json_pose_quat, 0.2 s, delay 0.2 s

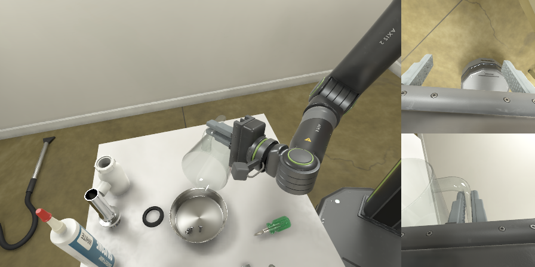R 415 -554 233, -15 -98 -10, -29 -6 96, 9. L 641 234 108, 0 0 -100, 0 -100 0, 110. Camera 734 -317 640, -52 -45 -73, -57 81 -9
{"right": {"position": [0.415, -0.554, 0.233], "rotation": [0.668, 0.726, -0.160, 0.042], "gripper": 0.009}, "left": {"position": [0.641, 0.234, 0.108], "rotation": [0.001, -1.000, 0.000, 0.001], "gripper": 0.110}}

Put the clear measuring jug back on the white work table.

{"right": {"position": [0.353, -0.580, 0.236], "rotation": [0.615, 0.737, -0.232, 0.159], "gripper": 0.000}, "left": {"rotation": [0.000, -1.000, 0.000, 0.000]}}
